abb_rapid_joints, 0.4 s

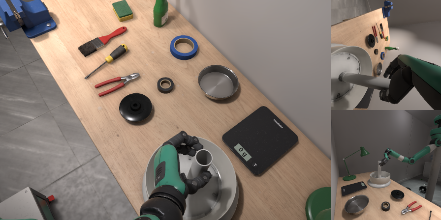R joints 37 45 73 54 -87 -121, 801 -316 237, 76 -17 -62, 21 98 0, 44, tips 21 26 153, 30 90 154, 6 90 154. Camera 612 -419 837, 30 38 -87, 82 -58 3
MoveAbsJ [37.2,44.6,72.7,53.9,-87.4,-120.7], vmax, fine, tool0;
g_MoveTo 43.5;
Set_thumb [21.1,25.7,153.1];
Set_index [29.9,89.7,154.4];
Set_middle [5.6,89.6,154.2];

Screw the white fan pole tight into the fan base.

MoveAbsJ [38.9,56.1,50.9,60.0,-98.1,-138.1], vmax, fine, tool0;
g_MoveTo 37.7;
Set_thumb [21.0,26.3,153.1];
Set_index [29.8,83.8,154.4];
Set_middle [5.6,83.7,154.2];
